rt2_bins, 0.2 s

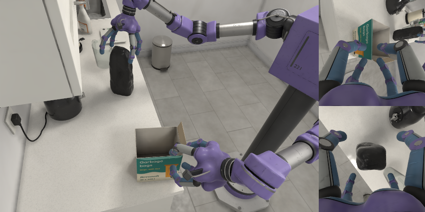R 647 -681 253, 34 6 -94, -9 -99 -9, 173, tips 0 -97 179, 96 0 179, 0 96 179, -96 0 179. L 819 -72 239, 11 -75 -65, 35 -58 73, 49, tips 0 34 179, 34 0 179, 0 -34 179, -34 0 179. Camera 1135 146 879, -47 -50 -73, -77 64 6

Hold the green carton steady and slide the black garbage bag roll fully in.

0 131 129 102 128 129 131 47 128 130 128 123 128 128 128 123 128 133 128 128 126 119 117 128 128 128 203 128 126 128 127 128 128 128 129 128 129 128 128
